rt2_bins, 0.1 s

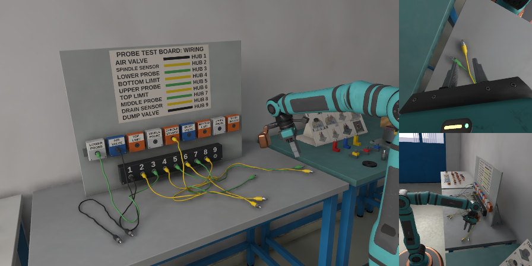R 449 -247 91, -36 -10 -93, -28 96 0, 33. Base. Camera 12 948 582, 61 -74 -30, -78 -62 -5

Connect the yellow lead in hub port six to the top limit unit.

0 125 127 125 128 128 128 179 128 128 128
